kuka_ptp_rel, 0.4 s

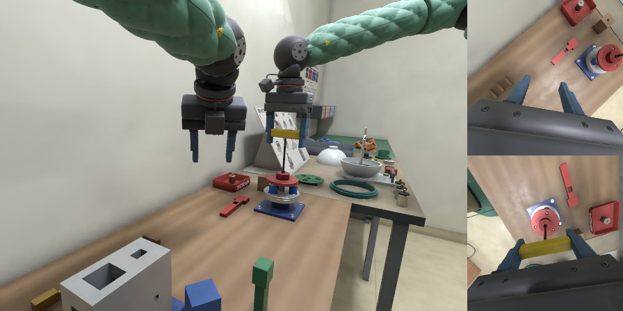R joints -18 136 26 122 -51 70 139, 602 -310 190, -1 0 -100, 99 -10 -1, 79. L joints 120 27 -103 113 -79 60 35, 679 -99 176, 26 -33 -91, -78 -63 0, 56. Torso joints 455. Camera 393 293 283, 50 -84 -22, -85 -52 4

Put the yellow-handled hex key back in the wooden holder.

R: PTP_REL {A1 0.32, A2 -1.41, A3 1.79, A4 -2.72, A5 0.45, A6 3.73, A7 -5.63}
R: GRIP(69.3)
L: PTP_REL {A1 -0.09, A2 -0.09, A3 -0.07, A4 -0.07, A5 -0.07, A6 -0.05, A7 0.01}
SET_torso({t1 1.0})
